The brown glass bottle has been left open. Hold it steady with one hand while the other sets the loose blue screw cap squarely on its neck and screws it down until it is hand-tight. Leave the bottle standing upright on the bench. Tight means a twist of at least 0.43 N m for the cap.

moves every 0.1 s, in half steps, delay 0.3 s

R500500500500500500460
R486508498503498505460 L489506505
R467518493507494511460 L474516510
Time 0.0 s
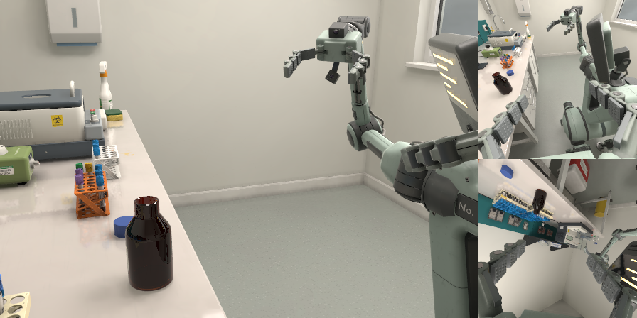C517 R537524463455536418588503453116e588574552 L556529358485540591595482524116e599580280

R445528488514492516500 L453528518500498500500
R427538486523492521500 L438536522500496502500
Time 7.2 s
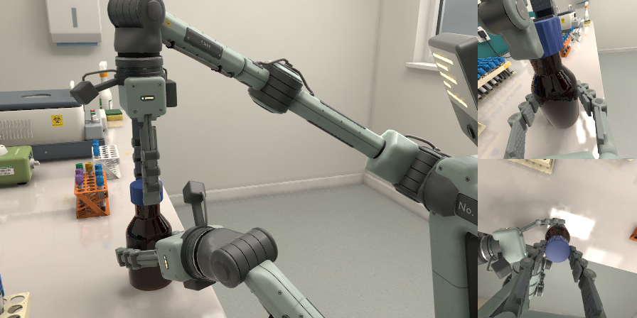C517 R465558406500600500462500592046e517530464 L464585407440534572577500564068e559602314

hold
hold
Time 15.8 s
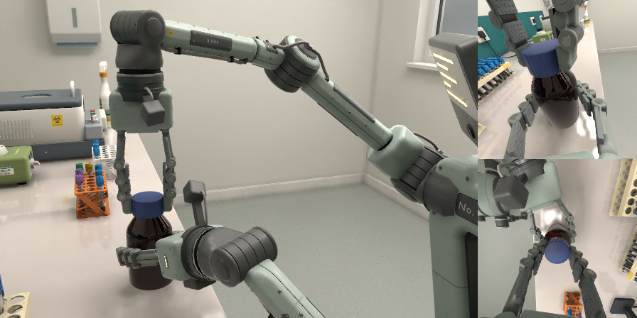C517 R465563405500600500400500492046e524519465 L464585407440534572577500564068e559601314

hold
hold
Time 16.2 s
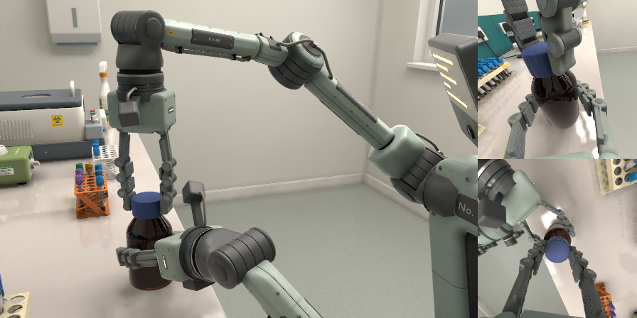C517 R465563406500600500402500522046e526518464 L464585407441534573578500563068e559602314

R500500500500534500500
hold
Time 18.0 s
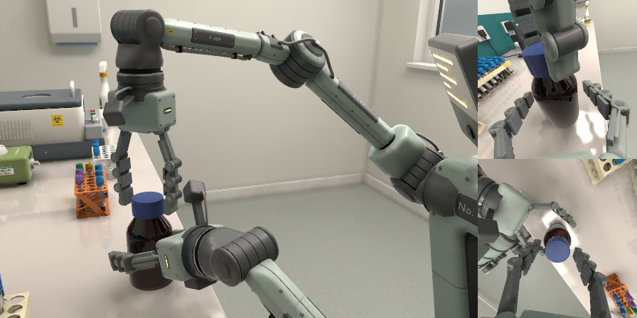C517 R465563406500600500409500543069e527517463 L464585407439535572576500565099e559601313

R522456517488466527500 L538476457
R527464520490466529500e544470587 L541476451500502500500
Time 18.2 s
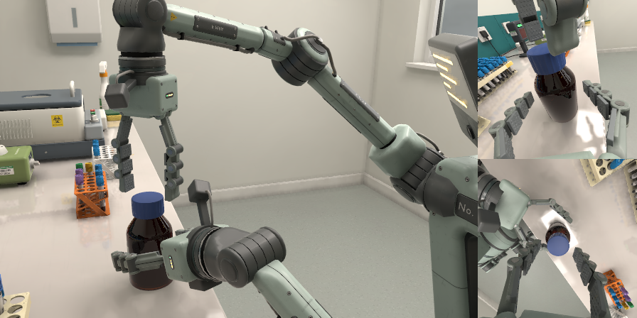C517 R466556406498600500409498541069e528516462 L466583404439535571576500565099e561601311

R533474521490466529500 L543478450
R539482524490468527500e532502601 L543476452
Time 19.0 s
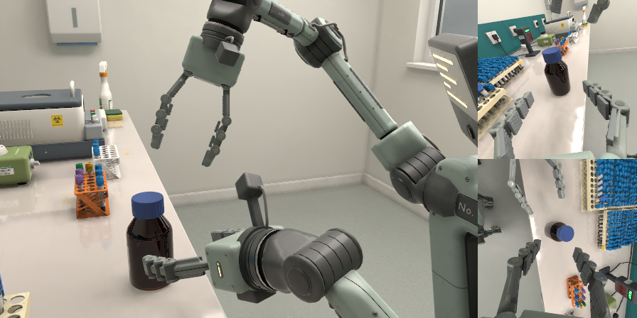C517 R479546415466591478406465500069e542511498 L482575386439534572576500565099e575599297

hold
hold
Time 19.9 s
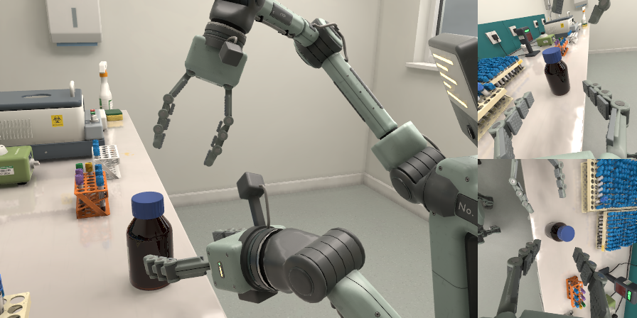C517 R479546415466591478406465500069e542511499 L482574386439534572576500564099e575599296

done
